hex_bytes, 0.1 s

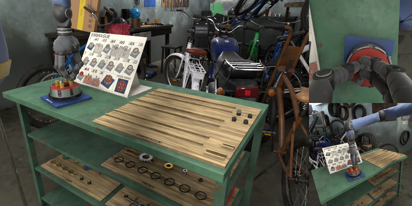R -376 289 1056, 0 100 1, -68 1 -73, 0, tips 0 -12 176, 15 8 177, -15 9 177. Base. Camera 403, 0 37 93, 100 0 0

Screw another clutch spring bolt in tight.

80A7FF8018097FAA56FFF800800800800800800800800800800800800
